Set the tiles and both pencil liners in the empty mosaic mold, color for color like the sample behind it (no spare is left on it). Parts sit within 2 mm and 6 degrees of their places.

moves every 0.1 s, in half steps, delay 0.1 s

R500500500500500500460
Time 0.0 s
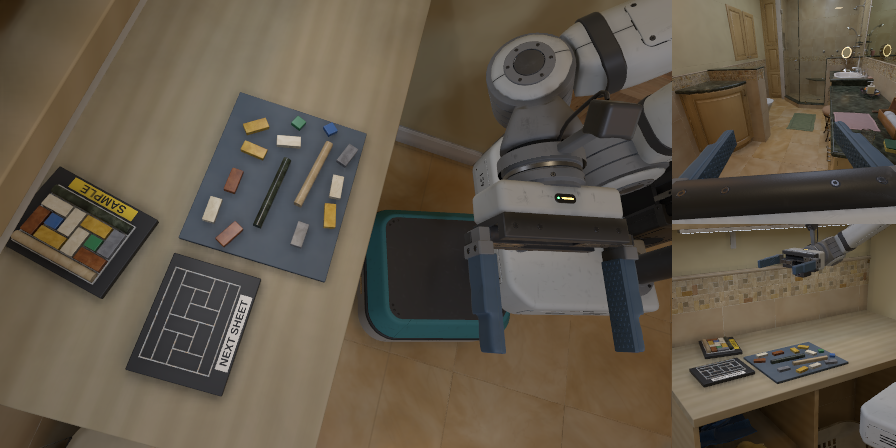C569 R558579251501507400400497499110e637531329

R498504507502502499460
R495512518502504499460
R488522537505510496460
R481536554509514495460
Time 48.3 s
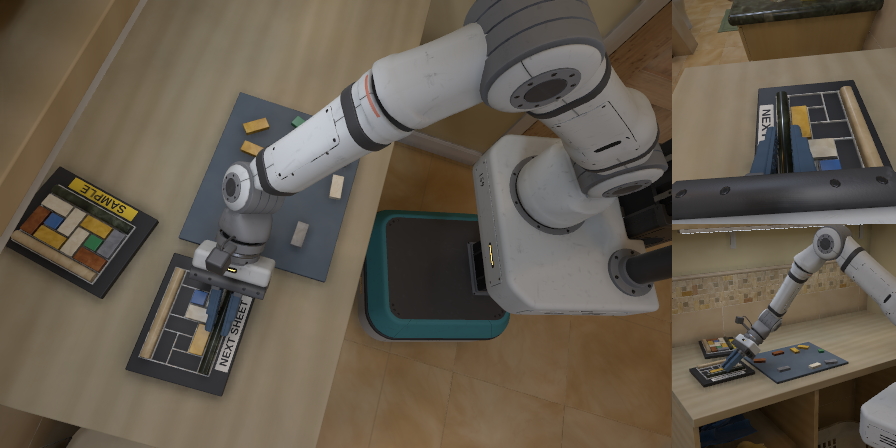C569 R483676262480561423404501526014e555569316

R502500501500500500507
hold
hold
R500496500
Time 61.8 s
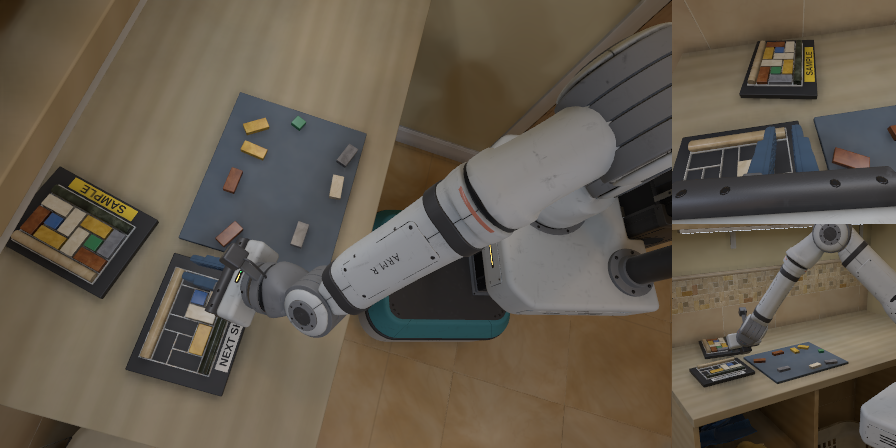C569 R472668283423559525531500595017e570560295

R498512492
hold
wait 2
R500500500
R501496504500502500516
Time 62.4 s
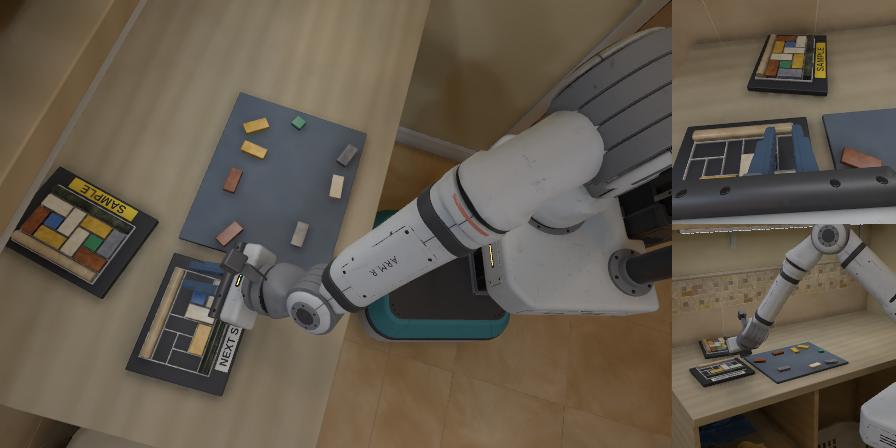C569 R472670281422559522527500596017e569561295

R503490510500508500500
R503486518500516500500
R506486527500526500500
R510488539500538500500
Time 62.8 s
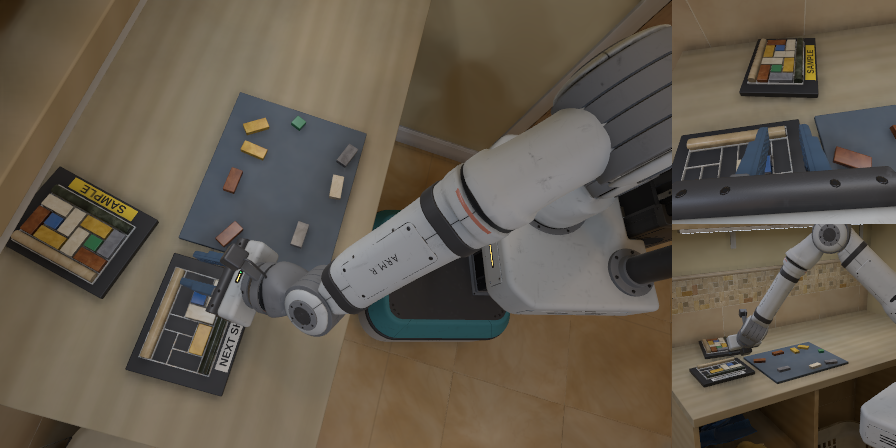C569 R473668284424559528535500594033e569561295

R513490548500548500500
R514492552500554500500
R514496554500554500500
R514498554500554500500
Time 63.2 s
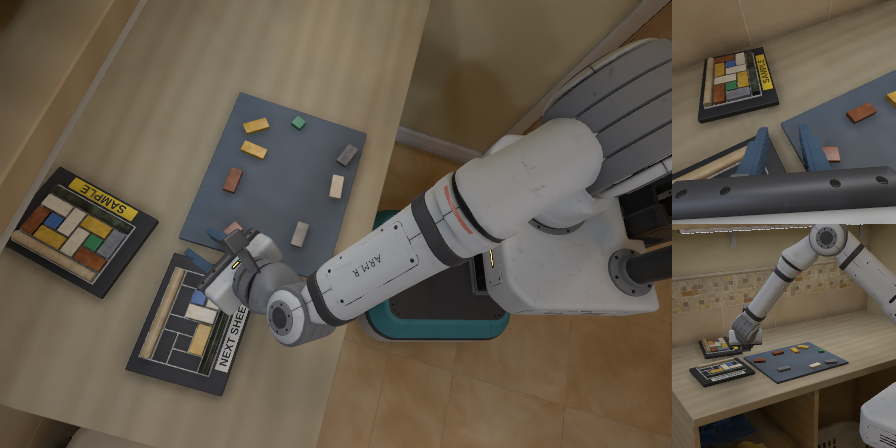C569 R475666295439559553566500575033e568563293

R514500554500554500500
R514500554500554500500
R514502554500554500500
R514504554500554500500
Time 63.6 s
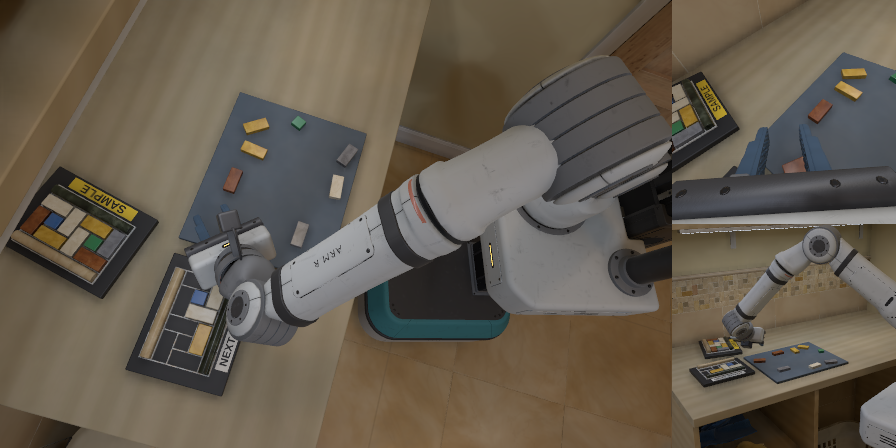C569 R478666306466559573590500543033e563568294

R516506554499554498500
R514508554499554498500
R514510552500554500500
R512512547502550499500
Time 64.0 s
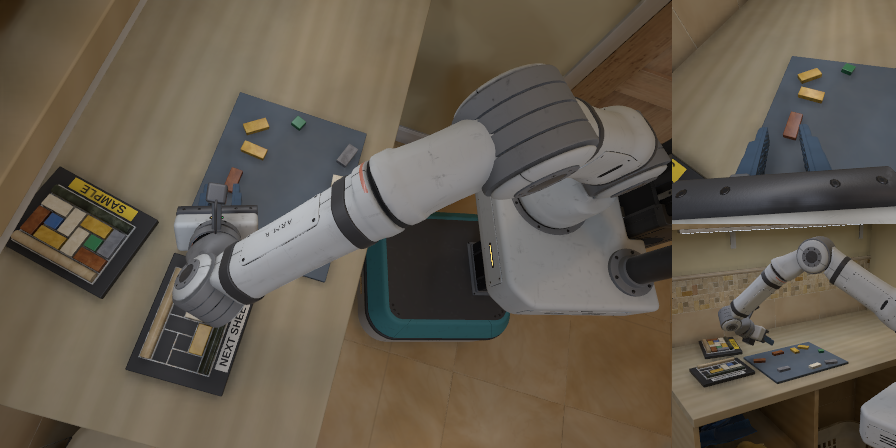C569 R482668318498560580600499503033e555576297

R512514540502542499500
R509518531500532500500
R506520521500520500500
R503516511500510500500
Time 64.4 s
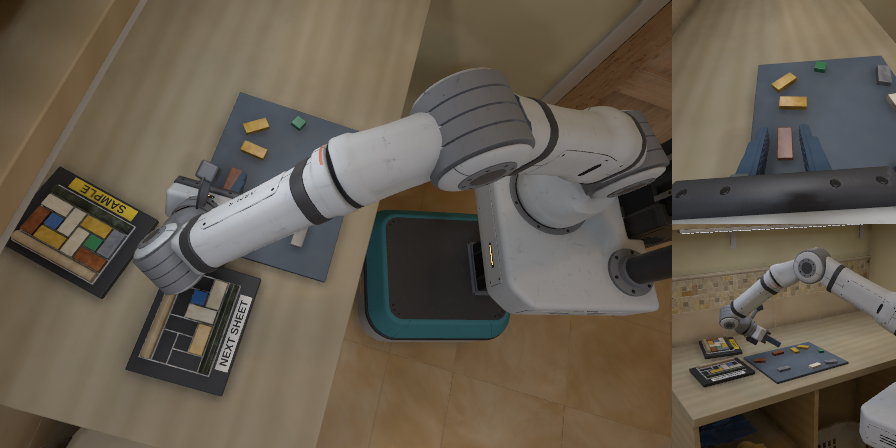C569 R484671326521559578597499474033e547585302

hold
hold
hold
R501506504
R500514508502500501500
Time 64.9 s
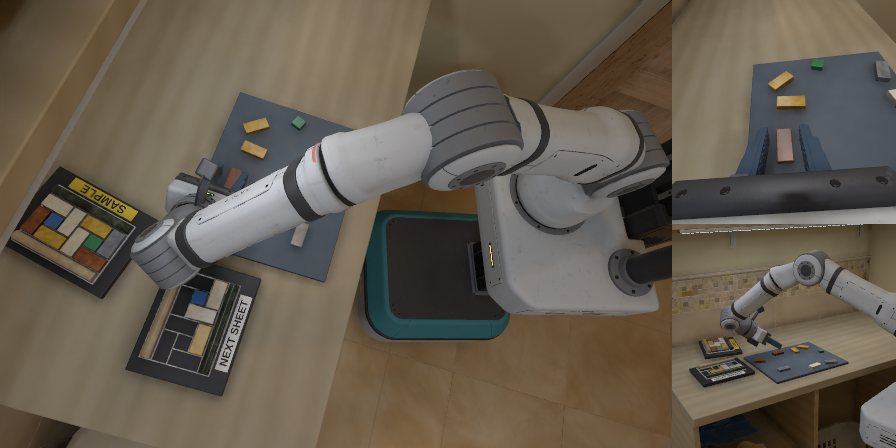C569 R484673327524559577596499472033e546587303

R500518508
R501518504
R501514502
R500510500500500500484
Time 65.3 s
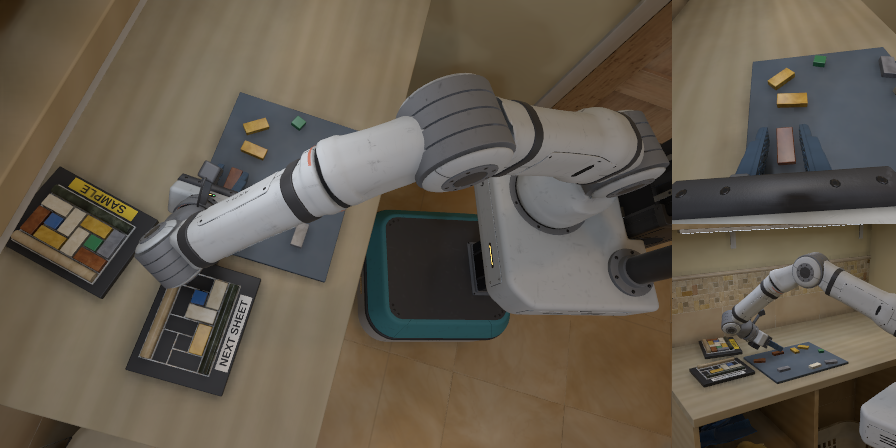C569 R484676328523559578596500471033e545589303

R500506500
hold
hold
R500498500
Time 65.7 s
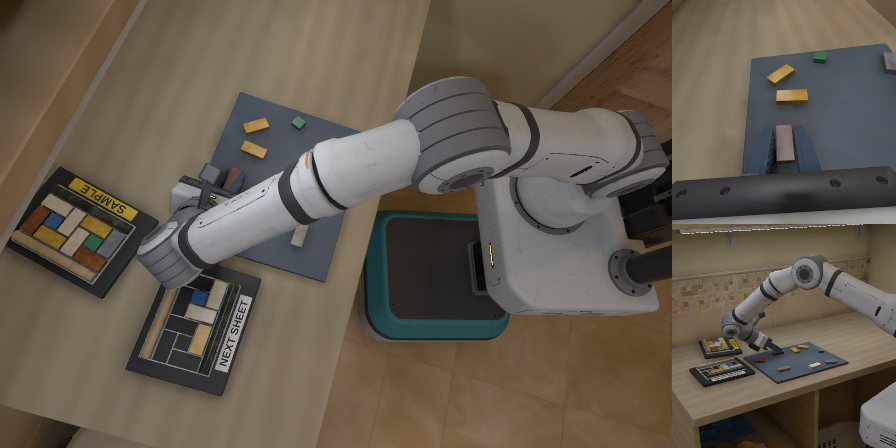C569 R484678328523559578596500471020e545590303

R499488496500496500500
R498474492500492500500
R497462482498482501500
R493458469500470500500
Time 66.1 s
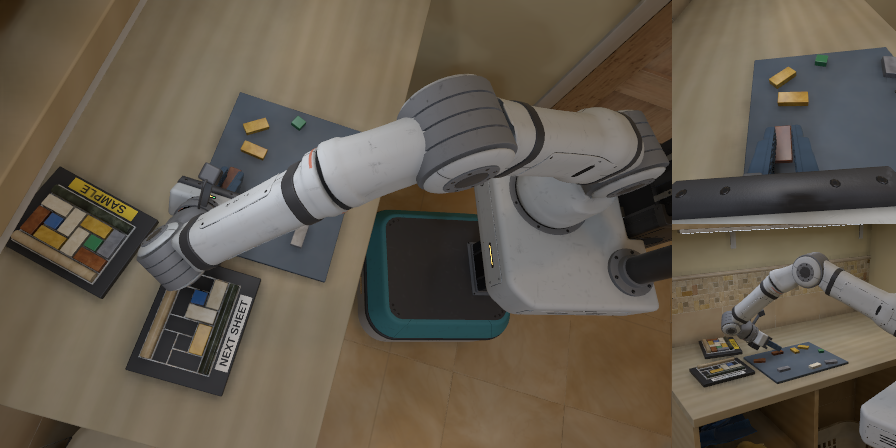C569 R484675327521559578597500474017e546588303

R491460455500458500500
R486468448500448500500
R486476446500444500500
R486482446500444500500
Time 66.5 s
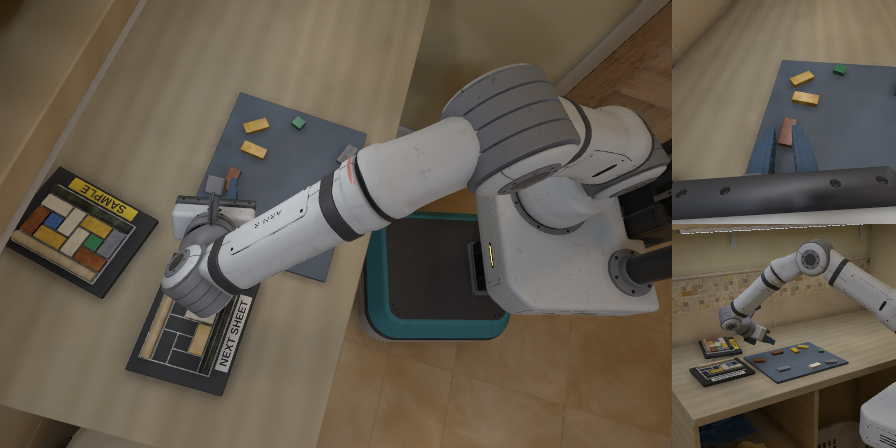C569 R481667319497559581600500504017e554577298

R485488444500446500500
R485490444500446500500
R485494444500446500500
R486496446500446500500
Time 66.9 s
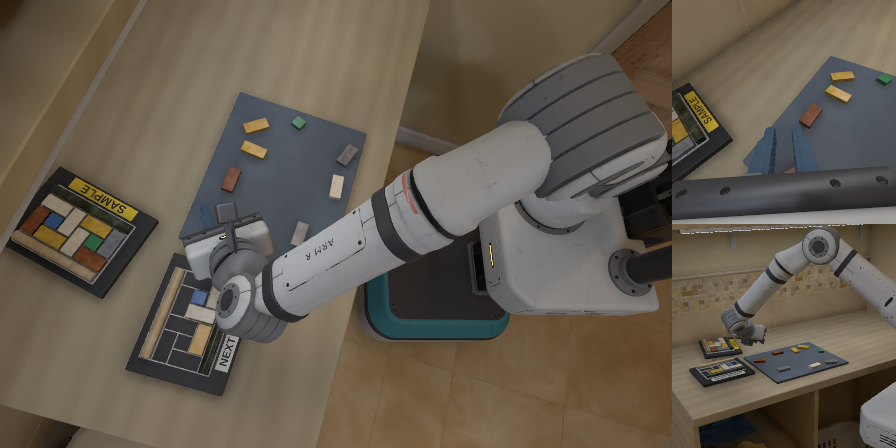C569 R478664306464559573590500544017e563568294

R485500444500444500500
R487502443500444500500
R487506443500446500500
R485510444498448501500
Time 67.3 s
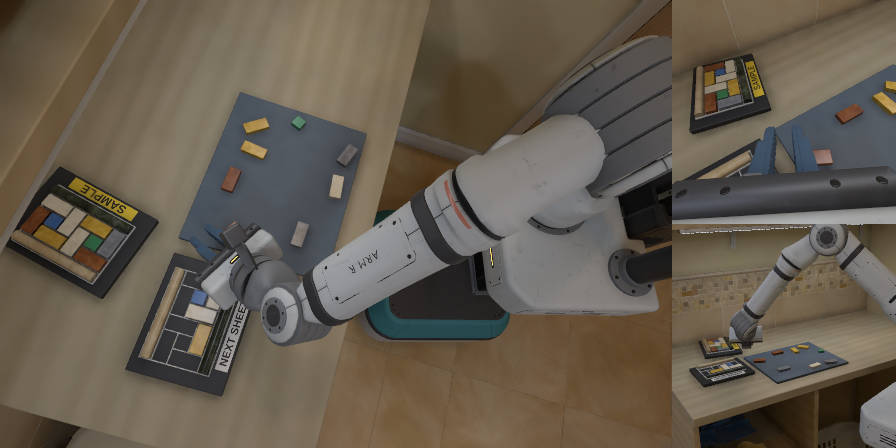C569 R475664294438559552564499577017e569562294

R487516452498452501500
R492518461500460500500
R494520473500474500500
R497520484500486500500
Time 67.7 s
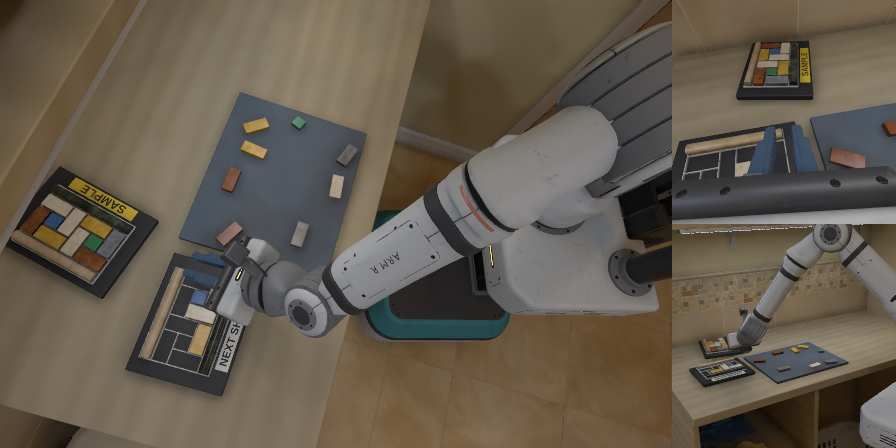C569 R473667284424559527533500594017e570560295

R498512492500492500500
hold
hold
R502494506500506500516
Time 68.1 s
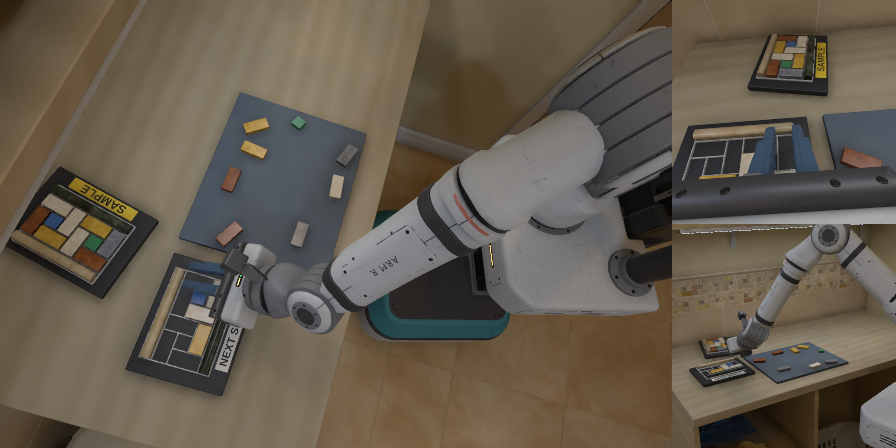C569 R472670281422559521526500597017e569561295

R502488514500514500500
R505484524498524501500
R508486533500532500500
R511490543500542500500
